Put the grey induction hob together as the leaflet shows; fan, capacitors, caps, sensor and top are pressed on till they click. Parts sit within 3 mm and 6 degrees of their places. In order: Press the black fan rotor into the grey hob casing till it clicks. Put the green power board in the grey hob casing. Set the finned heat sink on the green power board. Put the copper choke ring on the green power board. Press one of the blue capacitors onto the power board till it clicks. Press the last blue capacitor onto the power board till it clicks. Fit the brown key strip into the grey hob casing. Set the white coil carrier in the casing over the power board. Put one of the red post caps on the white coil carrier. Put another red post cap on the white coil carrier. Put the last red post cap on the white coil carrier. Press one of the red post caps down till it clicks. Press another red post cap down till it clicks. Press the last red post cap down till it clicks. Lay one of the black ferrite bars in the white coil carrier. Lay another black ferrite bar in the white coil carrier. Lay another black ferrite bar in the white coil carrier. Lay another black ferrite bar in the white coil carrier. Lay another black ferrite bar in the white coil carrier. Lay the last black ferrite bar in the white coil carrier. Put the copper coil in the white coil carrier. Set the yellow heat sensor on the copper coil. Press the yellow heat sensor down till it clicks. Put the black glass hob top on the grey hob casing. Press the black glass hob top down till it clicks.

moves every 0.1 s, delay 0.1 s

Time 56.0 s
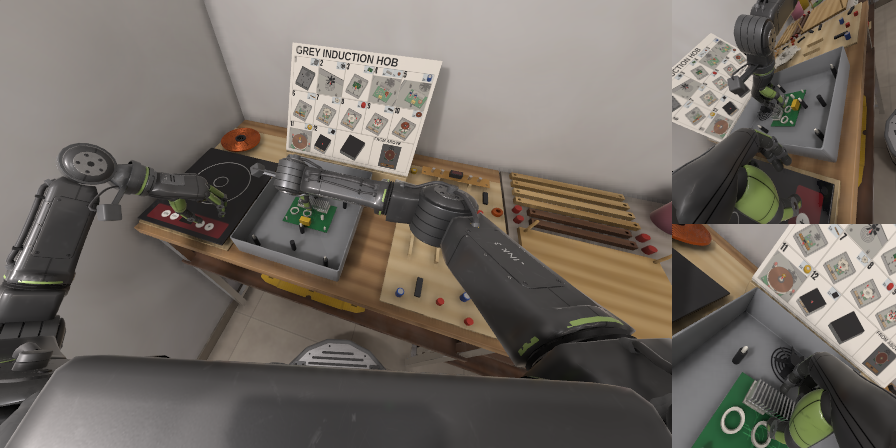C555 R482628365499600501533500594023t515520624i515573626m507543568r490541559l478540553e546577310 L421613337502600503410503457037t515479624i523427625m507428625r490460566l478461560e382593261 E503555

Rm500500504
Rm500501503r500499505l501499504
R501498499r500500502l500500502
R501495498l500500502
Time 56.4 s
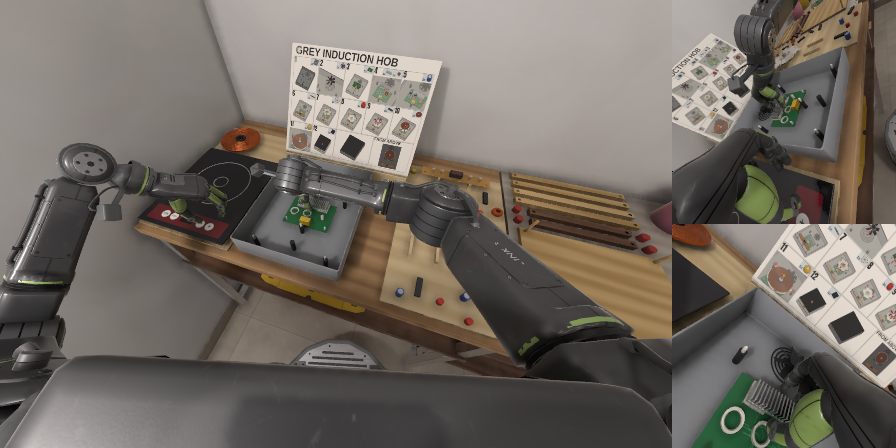C555 R482628365499600501533500594023t515520624i515573625m507543573r490540565l479539558e546577310 L421613337502600503410503457037t515479624i523427625m507428625r490460566l478461560e382593261 E503555

R501486498l500500501
R504476499e504482506
R514467499500498500500e517475509
R527463498500496500500e531477508
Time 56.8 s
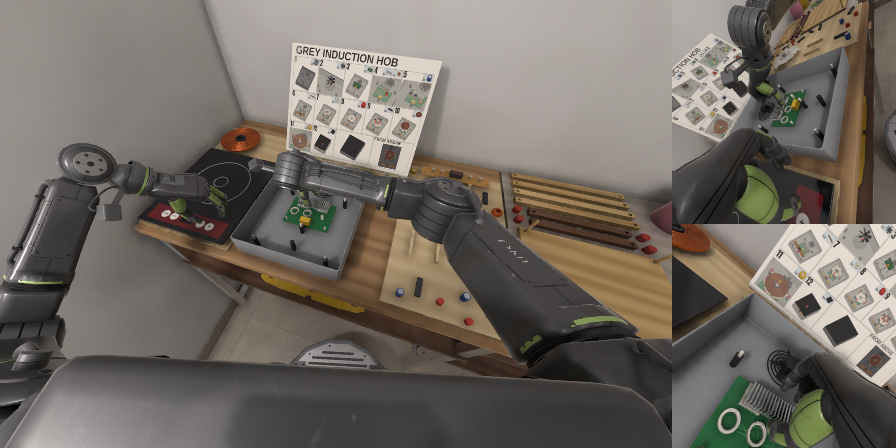C555 R483623364499600501533500594024t515520624i515574625m507544574r490540566l479539560e547573311 L421613337502600503410503457037t515479624i523427625m507428625r490460566l478461560e382593261 E503555

R541469497500496500500e543485504
R549478496500496500500e549491499
R553487496500495500500e552495494
R553491496500495500500e552499489
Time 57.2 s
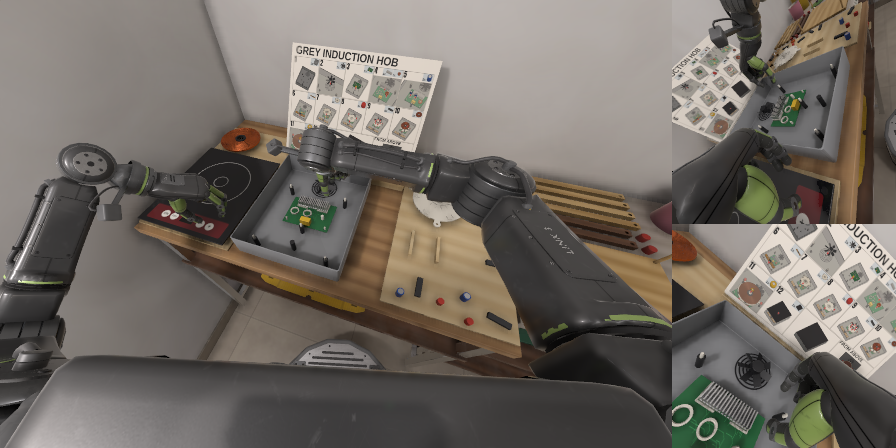C555 R501610363499600501527499596024t515520624i515574625m507544574r490540566l479539560e571566312 L421613337502600503410503457037t515479624i523427625m507428625r490460566l478461560e382593261 E503555

R554496496499495500500e551505484
R554499496499494500500e549503481
R555499497500494500500
R554498496500494500500
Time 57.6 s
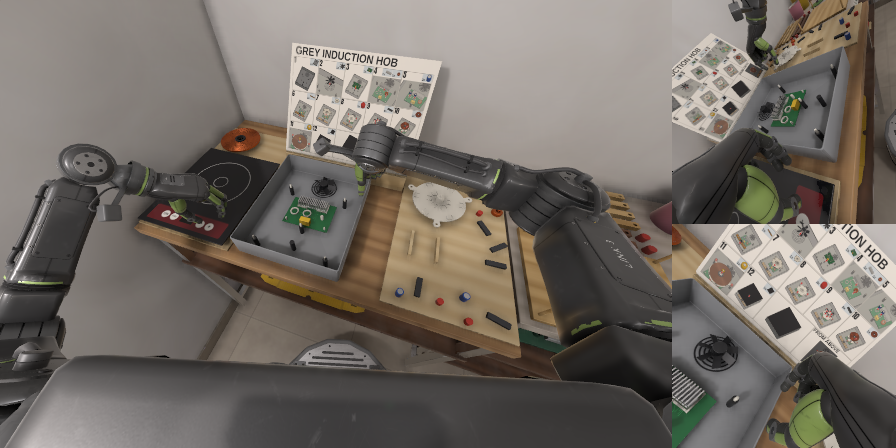C555 R524608362499600501518499598024t515520624i515574625m507544574r490540566l479539560e593566303 L421613337502600503410503457037t515479624i523427625m507428625r490460566l478461560e382593261 E503555

R554499496500494499500
R554499496500494499500
R555499496500494500500e539492467
R554499496500494500500e535491466
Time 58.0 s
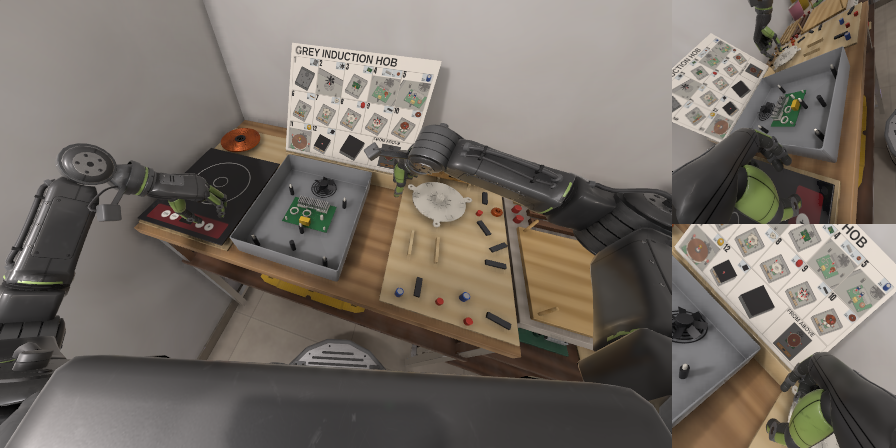C555 R547608361500600501509499600024t515520624i515574625m507544574r490540566l479539560e611564290 L421613337502600503410503457037t515479624i523427625m507428625r490460566l478461560e382593261 E503555

R554499496500494500500e531492465
R554499497500494500500
R555500497500494500500
R554499496500494500500
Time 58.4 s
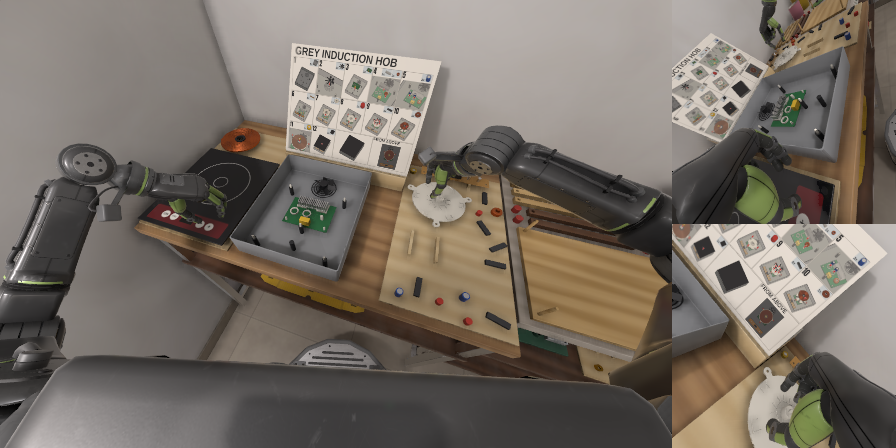C555 R570608360500600501500499600024t515520624i515574625m507544574r490540566l479539560e623561275 L421613337502600503410503457037t515479624i523427625m507428625r490460566l478461560e381593261 E503555

R554499496500494500500
R554499496501495500500
R554501496501495500500
R554504496500495499500
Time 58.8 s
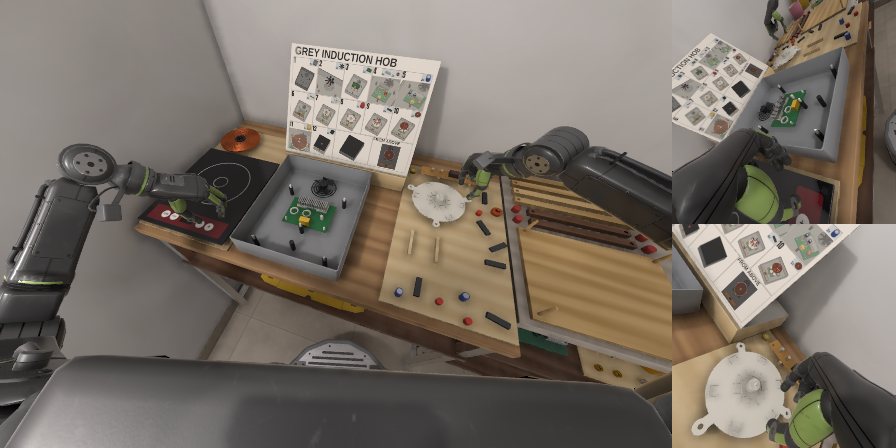C555 R593609358499600502492498600024t515520624i515574625m507544574r490540566l479539560e629559263 L421613337502600503410503457037t515479624i523427625m507428625r490460566l478461560e381593261 E503555

R552508496500495499500
R550514496500495500500
R544523496500495500500
R535529497500496499500
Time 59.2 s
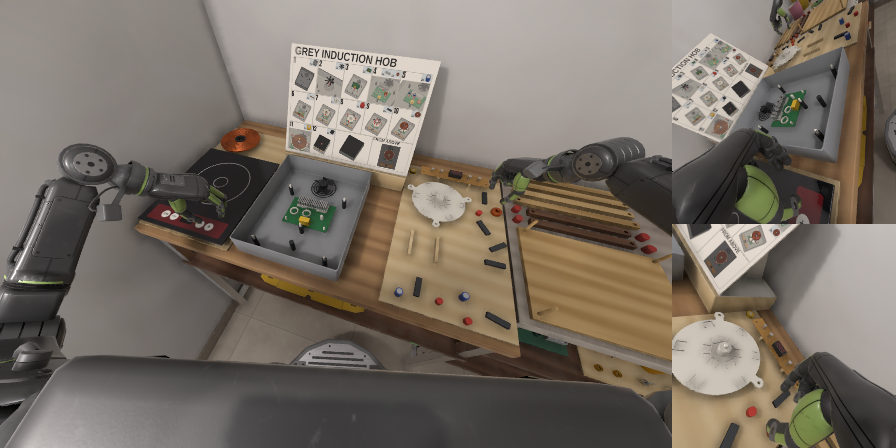C555 R613612358499600502485498599024t515520624i515574625m507544574r490540566l479539560e630559258 L421613337502600503410503457037t515479624i523427625m507428625r490460566l478461560e381593261 E503555

R519530498500497499500e498506503
R506525498e498505504
R501513499e499502503
hold
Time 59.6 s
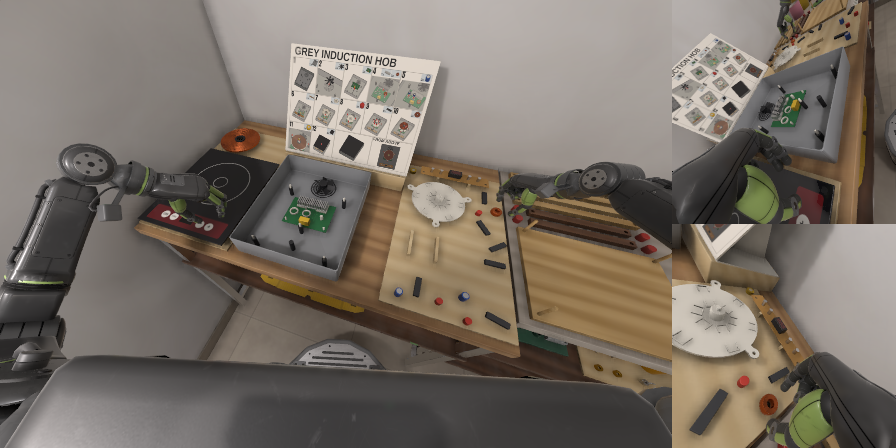C555 R622626357499600501481499598024t515520624i515574625m507544574r490540566l479539560e629562259 L421613337502600503410503457037t515479624i523427625m507428625r490460566l478461560e381593261 E503555

hold
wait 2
R499499499
hold
R498499500
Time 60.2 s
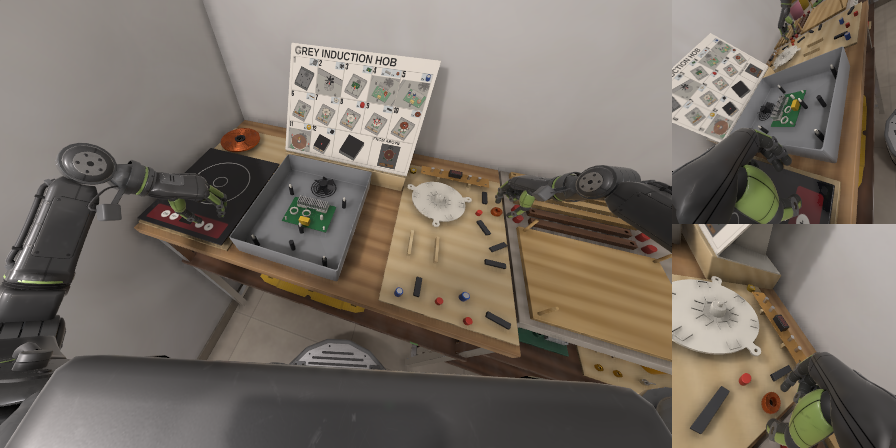C555 R622626357500600502481498598024t515520624i515574625m507544574r490540566l479539560e629561259 L421612337502600503410503457037t515479624i523427625m507428625r490460566l478461560e381593261 E503555

hold
R499498499
hold
Rt500498500i500502500
R499500500t500497500
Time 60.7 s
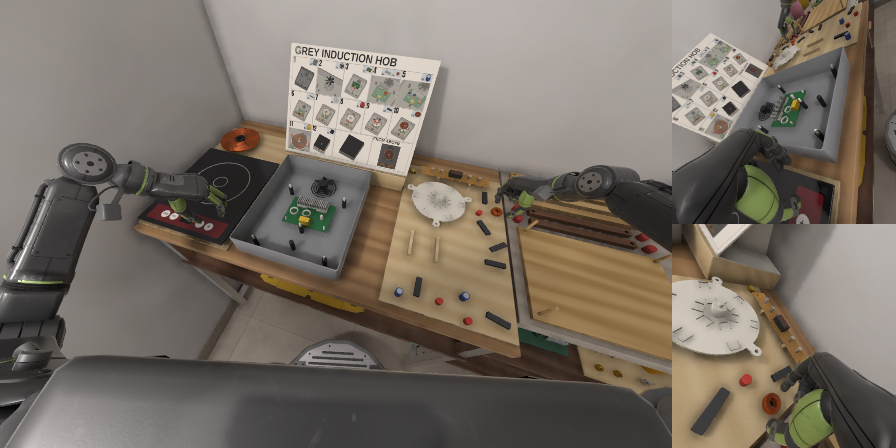C555 R622626357500600502481498598024t515520624i515574625m507544574r490540566l479539560e629561259 L421612337502600503410503457037t515479624i523427625m507428625r490460566l478461560e381593261 E503555

R499503502i500502500
R499507503
R500511501
R500511499
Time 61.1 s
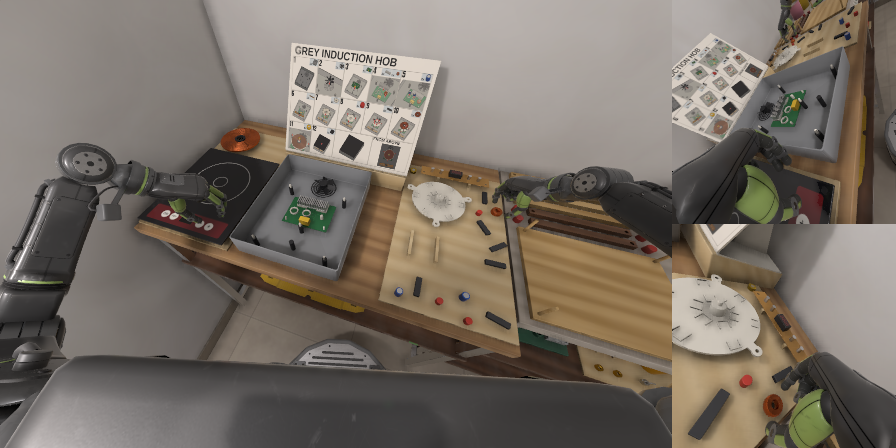C555 R622628358500600502481498598027t515517624i515576626m507544574r490540566l479539560e629562260 L421612337502600503410503457037t515479624i523427625m507428625r490460566l478461560e381593261 E503555

R499508499
R499504499
R500501499
hold
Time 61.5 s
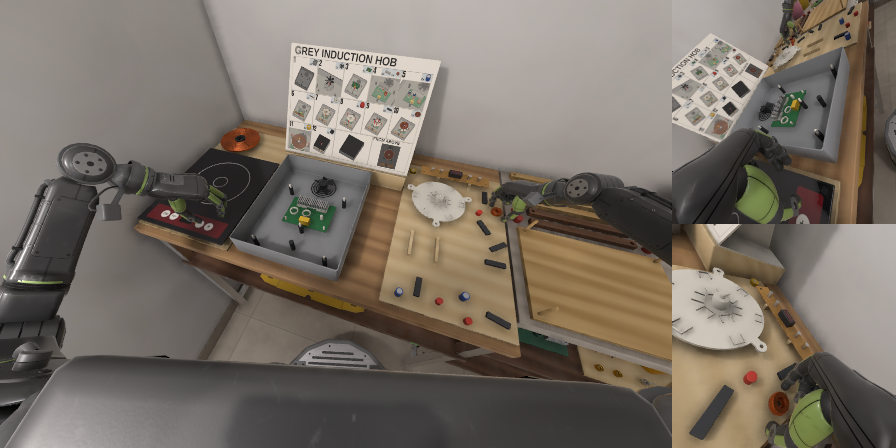C555 R622631358500600502481498598027t515517624i515576626m507544574r490540566l479539560e628564261 L421612337502600503410503457037t515479624i523427625m507428625r490460566l478461560e381593261 E503555

hold
Rt500501500i499499500
Rt500505500i499495500
Ri500495500
Ri500494500
Rt500504500i500494500
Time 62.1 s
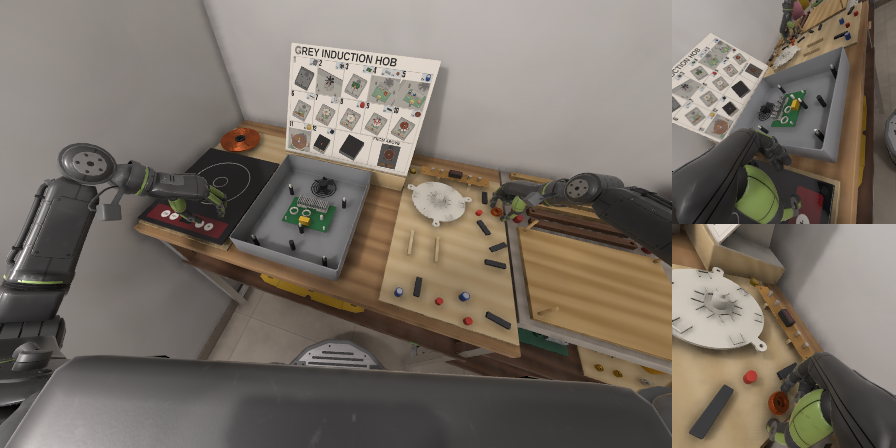C555 R622631358500600502481498598021t515521624i515572626m507544574r490540566l479539560e628564261 L421612337502600503410503457037t515479624i523427625m507428625r490460566l478461560e381593261 E503555

Ri500494500
Rt500503500i500494500
Rt500503500i501494500
Rt500501500i500497499
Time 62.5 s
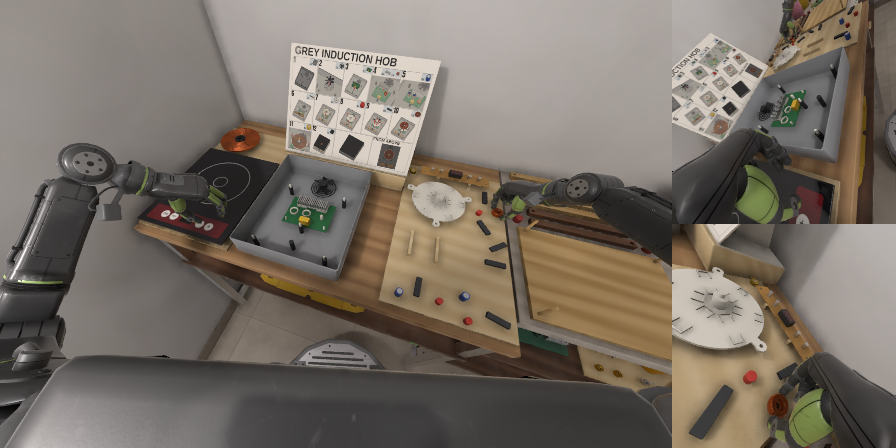C555 R622631358500600502481498598016t515524624i515566626m507544574r490540566l479539560e628564261 L421612337502600503410503457037t515479624i523427625m507428625r490460566l478461560e381593261 E503555

Rt501509498i502490497m500500498r500500499l500500499
Rt502518495i503483494m500500497r500500497l501500497
Rt502522494i503480493
Rm500500497r500500497
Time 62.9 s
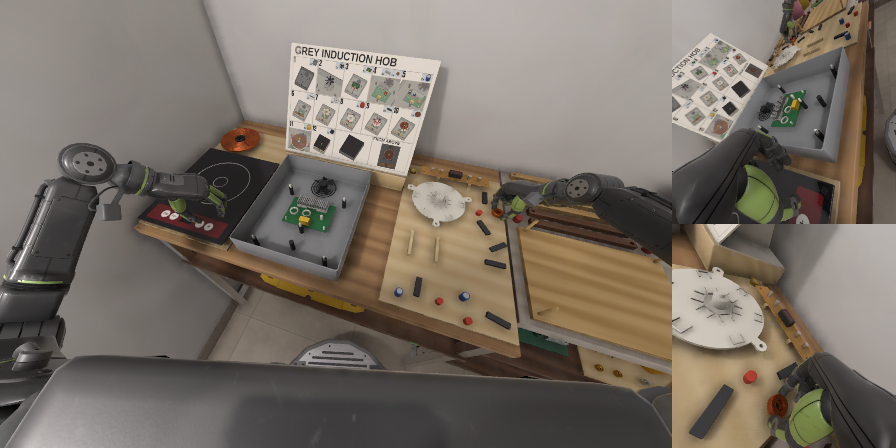C555 R622632358500600502481498598013t515526624i516564625m507544572r490540563l479539557e628564261 L421612337502600503410503457037t515479624i523427625m507428625r490460566l478461560e381593261 E503555

R499491499500499500500t502521494i503480493m500500497r500500497l501500497
R499479499m500500497
R494465499500497500500t503521494m500500497r500500497
R485455499500494500500m500500497r500500497l500500498
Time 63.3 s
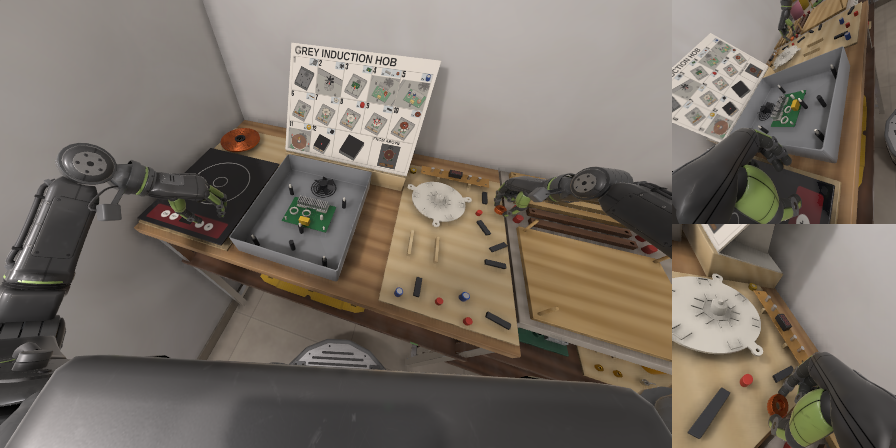C555 R621624358500600501479499598013t514526624i516563625m507544568r490540560l480539555e629561260 L421612337502600503410503457037t515479624i523427625m507428625r490460566l478461560e381593261 E503555

R472456499500492500500
R459464498500491500500t504521494m500500497r500501498l500501498
R450475497500490501500
R446484497500489501500m500500497
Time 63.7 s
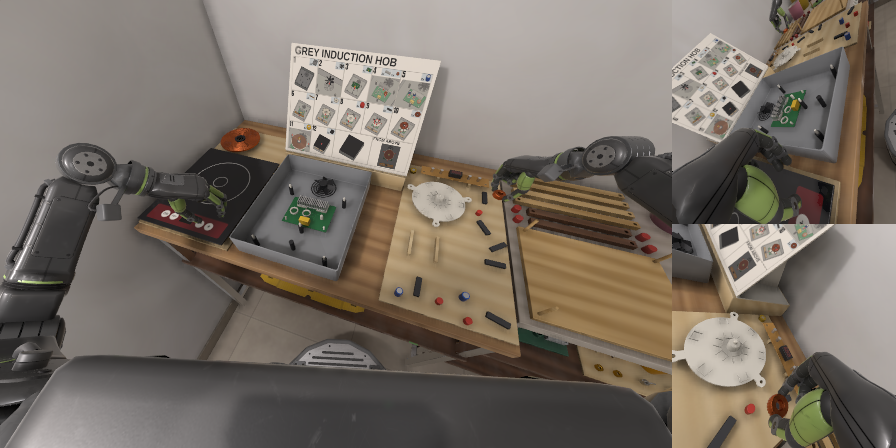C555 R608609358500600502468498595013t514526624i516563625m507544565r491540558l479540553e630559260 L421612337502600503410503457037t515479624i523427625m507428625r490460566l478461560e381593261 E503555

R445491497500488500500m500501498r499501499l500501499e495500514
R444494497500488500500e494499516
R443497496500487500500
R443498496500487500500t504521494r500501499l500501499
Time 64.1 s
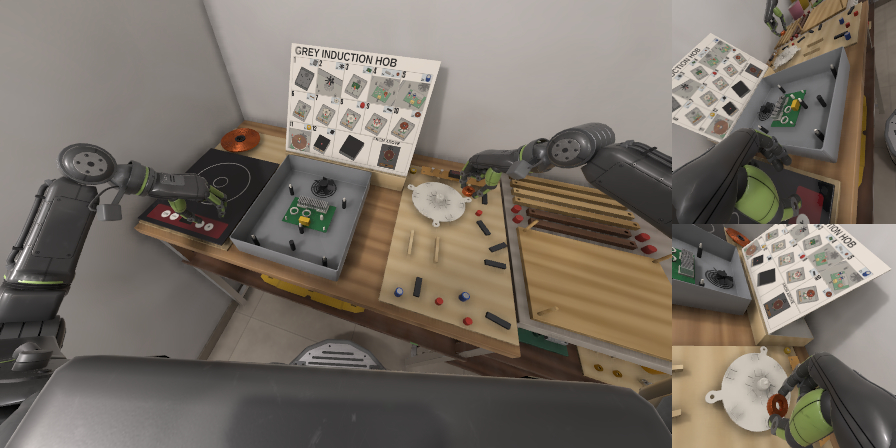C555 R581606356500600501449499586013t515526624i516563625m507545563r490541557l479541552e627559267 L421613337502600503410503457037t515479624i523427625m507428625r490460566l478461560e381593261 E503555

R444499496500487501500
R444499496500487501500
R444499496500487500500r500502499
R444498497500487500500e481503529
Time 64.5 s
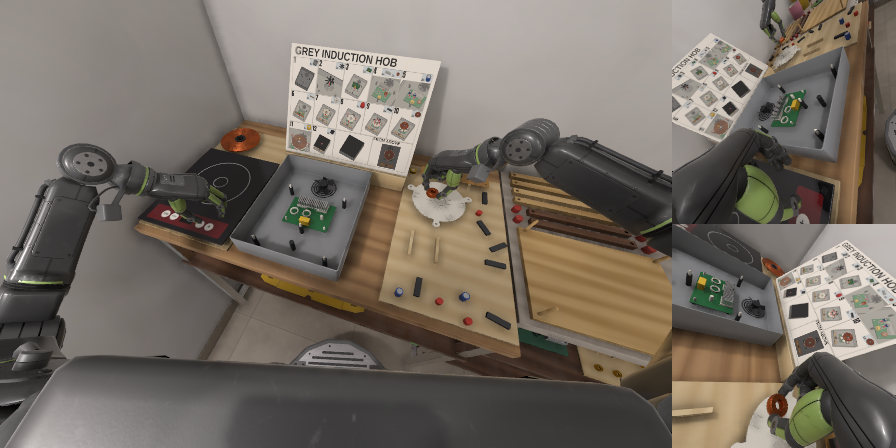C555 R557606355500600501434499575013t516526624i516563625m507545563r490542556l478542551e621562277 L421613337502600503410503457037t515479624i523427625m507428625r490460566l478461560e381593261 E503555

R443499496500487501500e478502530
R443499496500486501500e475504530
R444499496500487500500e472505530
R445499496501488500500e469504530
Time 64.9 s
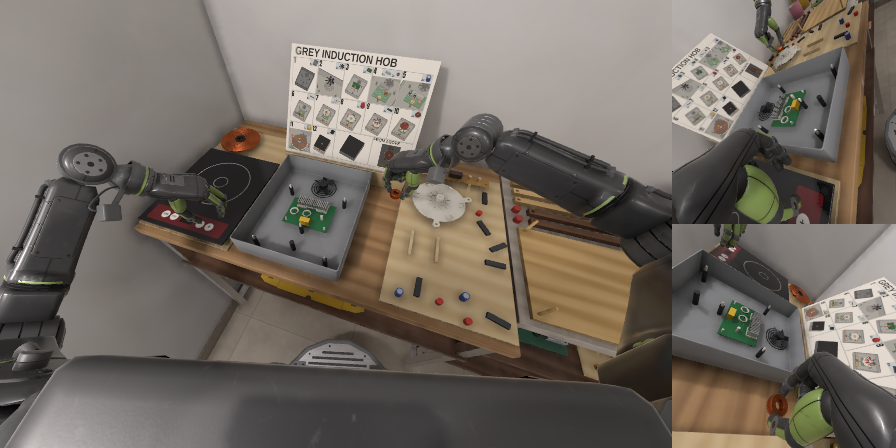C555 R536606354499600501421499562013t516526624i516563625m507545563r490543556l478542551e614563287 L421613337502600503410503457037t515479624i523427625m507428625r490460566l478461560e382593261 E503555

R444499496501488500500e466504529
R445500496500488501500e464504527
R445504495500488501500e462504525
R446509495501489500500
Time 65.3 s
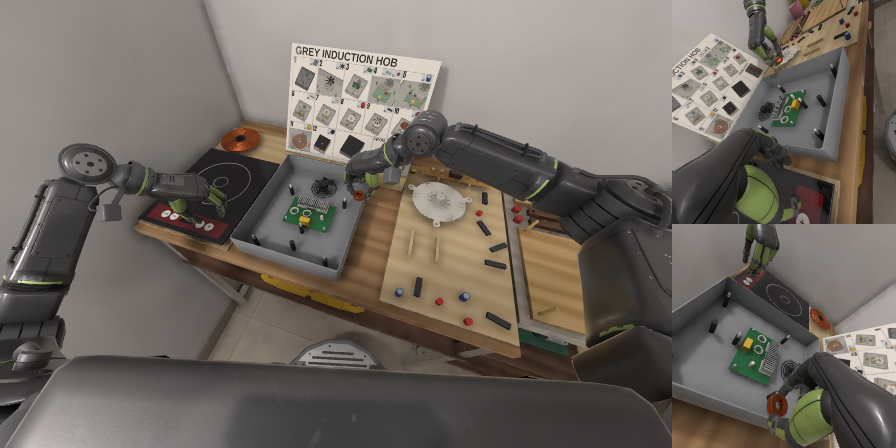C555 R508607352499600501410499545013t516526624i516563625m507545563r490543556l478542551e595564302 L421613337502600503410503457037t515479624i523427625m507428625r490460566l478461560e382593261 E503555

R450517496501490500500
R457526496500491501500
R471530497500493501500
R487529497
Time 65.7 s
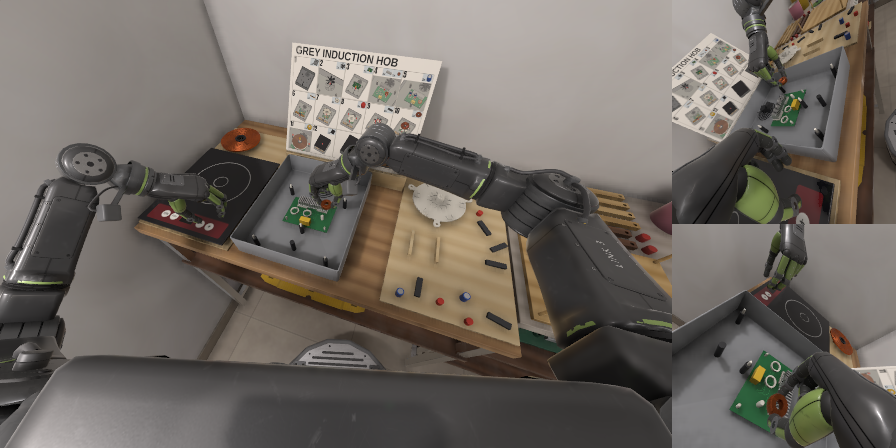C555 R491616351499600500406499533013t516526624i516563625m507545563r490543556l478542551e583569307 L421613337502600503410503457037t515479624i523427625m507428625r490460566l478461560e382593261 E503555

R497519498501498501500
R501508499
hold
hold
